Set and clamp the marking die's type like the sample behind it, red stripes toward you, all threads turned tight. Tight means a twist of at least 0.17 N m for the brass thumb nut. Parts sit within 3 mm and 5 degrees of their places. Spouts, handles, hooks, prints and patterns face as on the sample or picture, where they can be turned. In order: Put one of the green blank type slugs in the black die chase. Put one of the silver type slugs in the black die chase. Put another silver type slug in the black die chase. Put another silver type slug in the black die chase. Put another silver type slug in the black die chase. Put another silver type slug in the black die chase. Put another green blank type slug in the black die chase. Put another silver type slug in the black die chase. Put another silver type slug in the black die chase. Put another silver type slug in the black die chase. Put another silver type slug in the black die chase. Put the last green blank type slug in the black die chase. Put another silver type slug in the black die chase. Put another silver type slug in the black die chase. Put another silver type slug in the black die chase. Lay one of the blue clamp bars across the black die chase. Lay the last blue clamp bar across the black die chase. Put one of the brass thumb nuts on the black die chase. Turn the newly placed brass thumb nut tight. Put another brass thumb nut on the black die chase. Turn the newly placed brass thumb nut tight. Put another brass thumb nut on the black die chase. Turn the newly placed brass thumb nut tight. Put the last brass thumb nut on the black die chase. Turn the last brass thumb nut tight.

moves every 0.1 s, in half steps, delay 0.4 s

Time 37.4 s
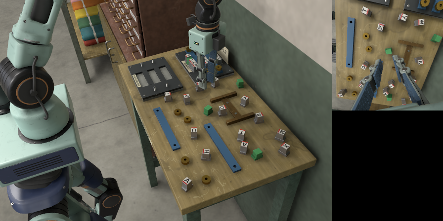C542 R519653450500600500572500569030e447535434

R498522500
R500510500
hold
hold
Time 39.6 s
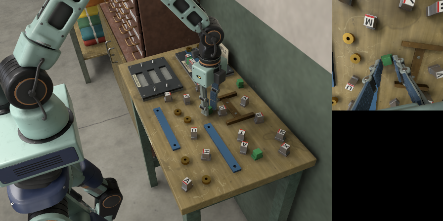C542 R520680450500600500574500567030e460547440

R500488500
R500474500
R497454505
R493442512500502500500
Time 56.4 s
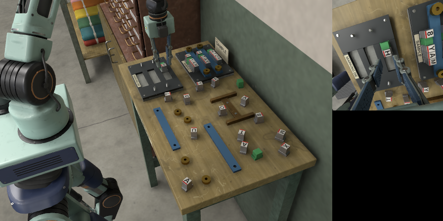C542 R482670507501600500595499531030e430544463

R507514420498514500500
R505516439498510500500
R504514460500506500500
R501510479500504500500
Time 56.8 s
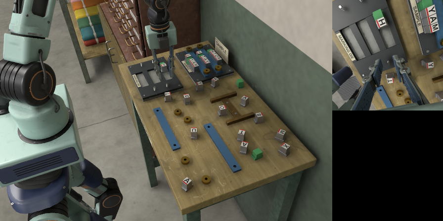C542 R484670487501600501598499520030e430537455

hold
hold
R500500500
hold
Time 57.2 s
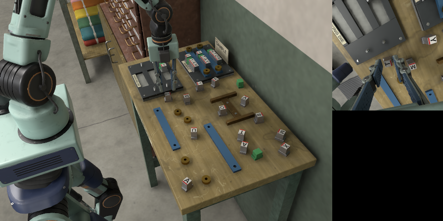C542 R485673473500600501599500512030e433535450

R500504500
R498512500
R498518500
R500520500
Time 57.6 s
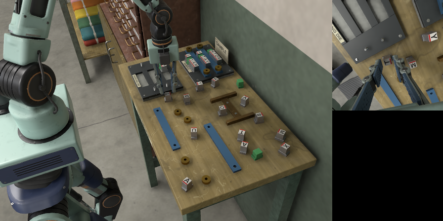C542 R485673472500600500599500511030e433535450

R500518500
R498514500
R498508500
hold
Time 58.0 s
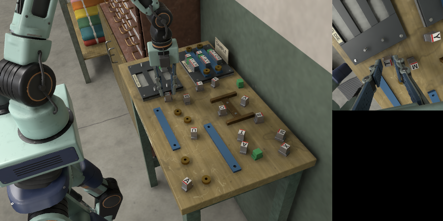C542 R485677472500600500599500511030e435537452

R502500500
hold
hold
R500500500500500500485
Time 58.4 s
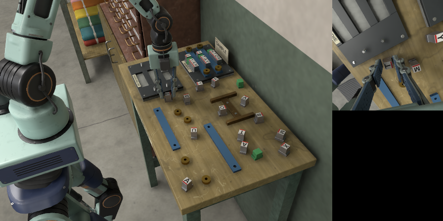C542 R484679472500600500599500511030e436538452

hold
hold
hold
hold
hold
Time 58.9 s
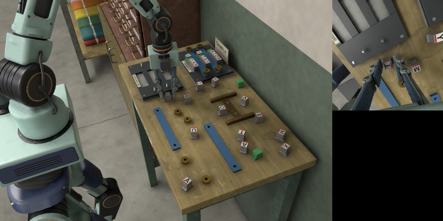C542 R485679472500600500599500511023e436538452

R500492500
R500480500
R500464500500498500500
R499444502500494500500
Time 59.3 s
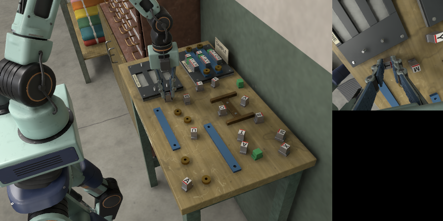C542 R485679472500600500599500511020e436538452

R500444506500484500500
R499460511498472500500
R500480516499458502500
R501492520500444502500
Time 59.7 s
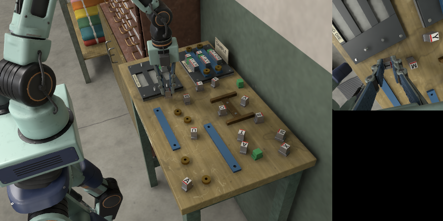C542 R485673472500600500599499512020e434536450

R501498520500438500500
R499500523502436500500
R499500523502436500500
R499500521500436500500
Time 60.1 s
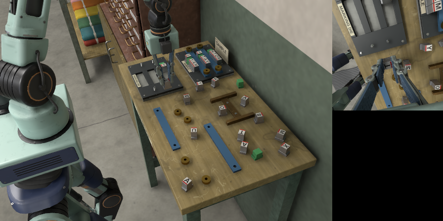C542 R485665475500600500593500537020e430532446

R499500523500436500500
R499500523500436500500
R499500521502436500500
R499500523502436501500
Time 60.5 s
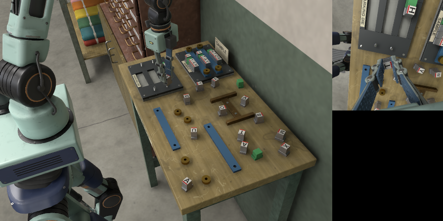C542 R484665480500600500560500580020e434533445

R499500523500436502500
R499500523500436500500
R499500523502434500500
R499500521502436500500e509506504
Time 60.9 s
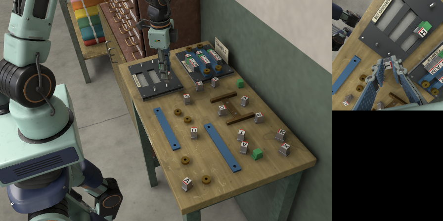C542 R484665485500600500520500598020e436533445

R499500523500436500500
R498500523500436500500
R499500523500436500500
R499500523502434500500
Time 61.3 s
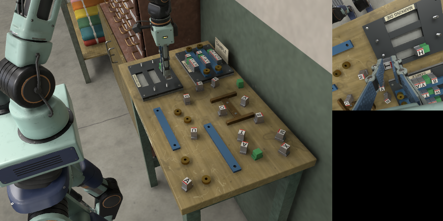C542 R484665490500600500466500594020e439535445

R499500523502436500500
R499498523502436500500
R499500521500436500500
R499500523500436500500
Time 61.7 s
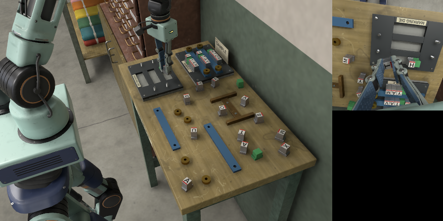C542 R484665495500600500425500566020e442537445

R499500523500436500500
R499500521500436502500
R499504519502440501500
R500508518502448500500
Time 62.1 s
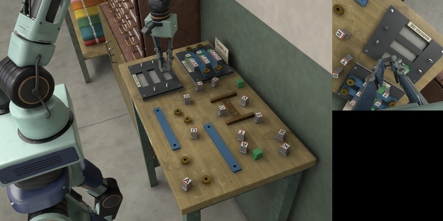C542 R484665500500600500404500529020e445538445

R499520513500462500500
R498532509500478500500
R501534504502490500500
R500526502
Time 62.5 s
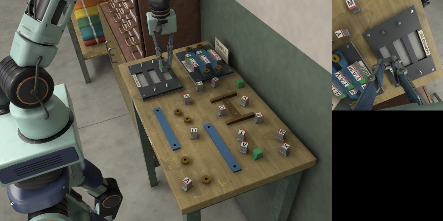C542 R484666505500600500402500478020e450542445

R500514500
hold
hold
hold
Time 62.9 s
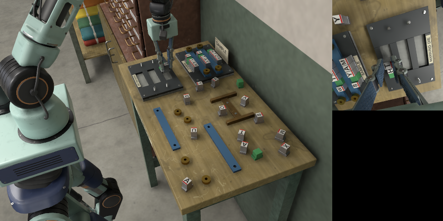C542 R484672506500600500405500468020e453545447

R497502505500498500500
R494506508
R496508507
R499510502
R500510500
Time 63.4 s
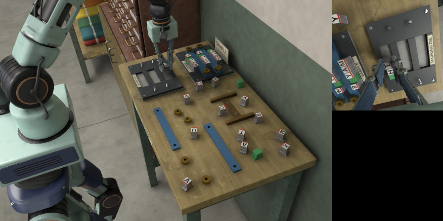C542 R484673506500600501406500467020e453546447

R500508500
R500506502
R500506502
hold
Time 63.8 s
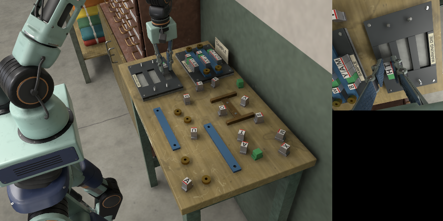C542 R483675507500600501406500467020e453546449

hold
R500500500500498500510
hold
hold
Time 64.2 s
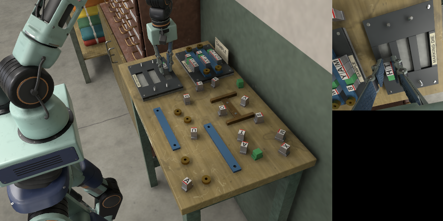C542 R483676507500600500406500467020e454547449

hold
hold
R500492500
R500480500
R503470495500502500500
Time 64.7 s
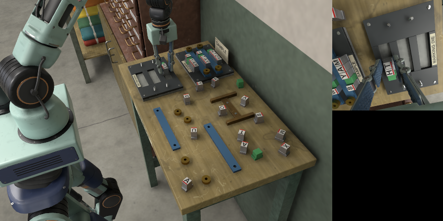C542 R483676507500600500406500466030e454547449

R510466489
R522476474500502500500
R535492458498504500500
R551498438498506500500
R558500428500508500500
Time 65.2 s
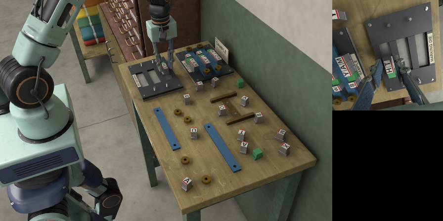C542 R483673507500600500406500467030e453545448

R563500423500508500500
R565500422500508500500
R565500422500508500500
R567500420500508500500
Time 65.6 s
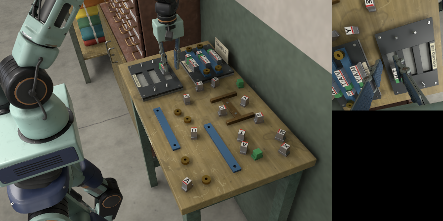C542 R493669496500600500405500470030e456543439

R567500420500508500500
R565502422500506500500
R567502420500508498500
R563504423500508498500
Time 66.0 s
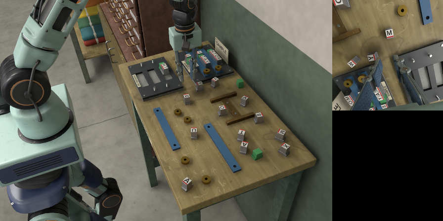C542 R505669481500600500403500475030e459542432

R557510430500506500500
R548518443500506500500
R534518461
R521512476498502499500
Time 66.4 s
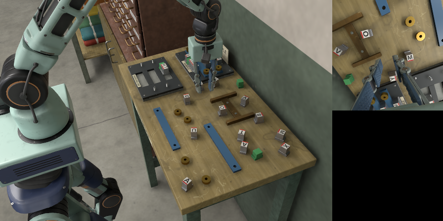C542 R519670463500600500402500481030e464544423

R510506489
hold
hold
R498500500
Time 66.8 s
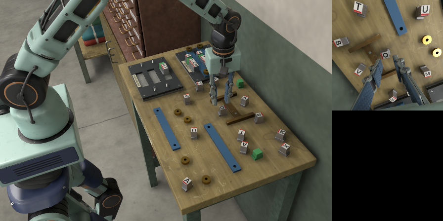C542 R530672450500600501401500485030e470548417

hold
R498506500500498500500
R498514500500496500500
R498520500500496500500
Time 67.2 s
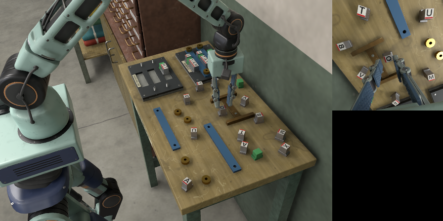C542 R531673449500600500401500485030e470549417

R498520499
R498516499
R500510500
R500506500
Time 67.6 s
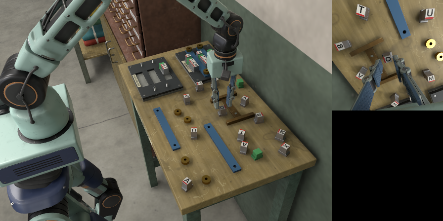C542 R531675449500600500401500484030e471549417

R500502500
hold
hold
R500500500500500500485
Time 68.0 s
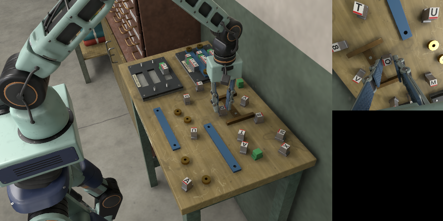C542 R530678449500600500401500483030e472551418

hold
hold
hold
hold
hold
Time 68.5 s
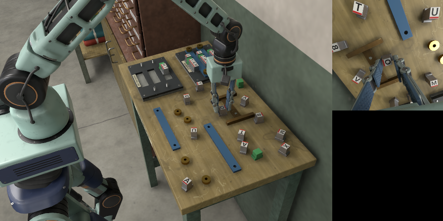C542 R530678449500600500401500483028e472551418

R500494500
R500482500
R499464502
R499446504500504500500
R494444508500514500500
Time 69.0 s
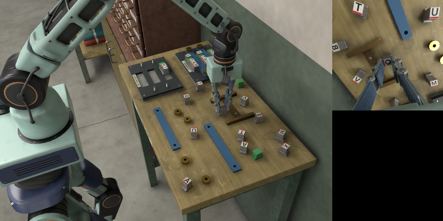C542 R530678448500600500401500483020e472551418

R487456515500526500500
R479476524500538502500
R471492532500550502500
R468498537498558500500
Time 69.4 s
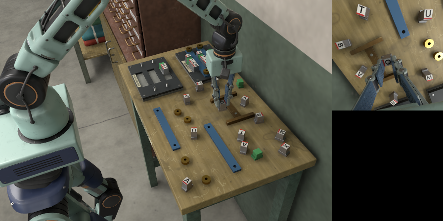C542 R530669449501600500401501486020e467545417

R468500539498562500500
R466500539500564500500
R466500537500562500500
R466500537498562500500
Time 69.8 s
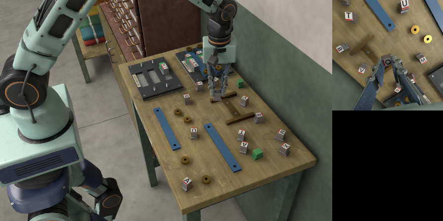C542 R526665454500600500401500513020e464543420

R468500539500562500500
R466500539500564500500
R466500537500562500500
R466500539500562502500
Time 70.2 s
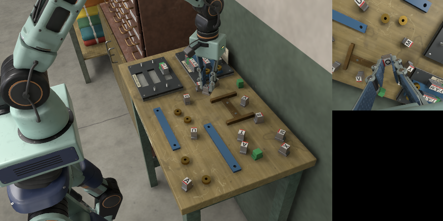C542 R517665464500600500421500561020e457540430

R466500539500564502500
R466500537498564500500
R466500537498562500500
R466500539500562500500
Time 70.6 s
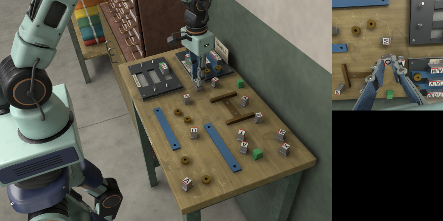C542 R510665472500600500458500591020e452539438

R468500539500564500500
R466500539500564500500
R466500539500564500500
R466500539500562500500
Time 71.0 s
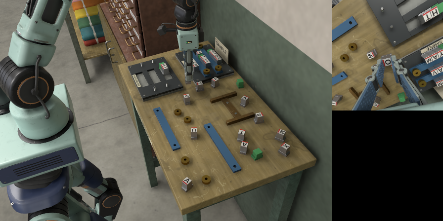C542 R504665480500600500498500600020e447539443

R466500539500562500500
R468500539498562500500
R468500537498562500500
R469504534500558500500
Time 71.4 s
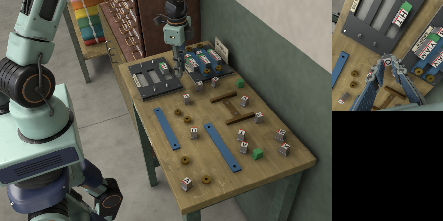C542 R496665489500600500545500589020e441539450

R474510529500548500500
R482520521500534500500
R491530513500520500500
R496532507502510500500
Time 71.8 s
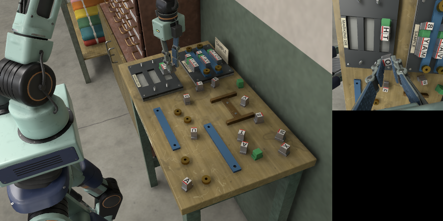C542 R488665498500600500584500554020e433541458

R499524502
R498514500
R498504499500500500500
hold
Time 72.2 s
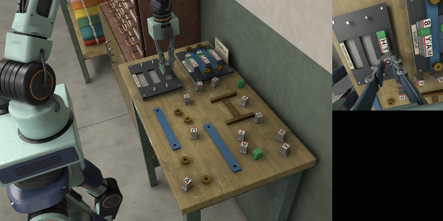C542 R485669502500600500594500535020e432543461

R502500500
hold
R500502502
R499504504500498500500
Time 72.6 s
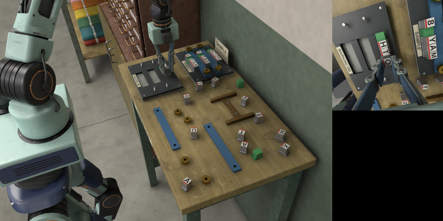C542 R485673502500600500594500533020e432544463

R499508504
R499510502
R500510500
R500508502
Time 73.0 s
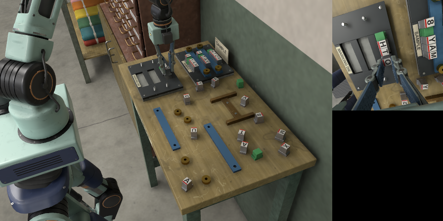C542 R485673503500600500594500533020e432545463

R500506502
R500504502
R498504500
hold
